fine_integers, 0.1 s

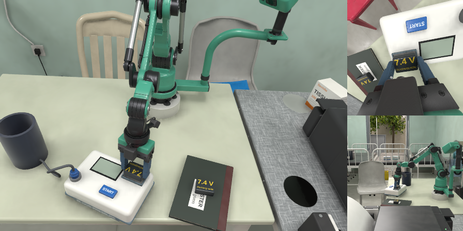R 351 -61 851, 12 -5 -99, -42 -91 0, 49. Camera 736 -16 1377, -74 7 -67, 3 100 7
35132,-6108,85096,30373,-6775,1969,4907

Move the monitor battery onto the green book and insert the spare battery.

35086,-6089,84568,30374,-6775,1967,4000
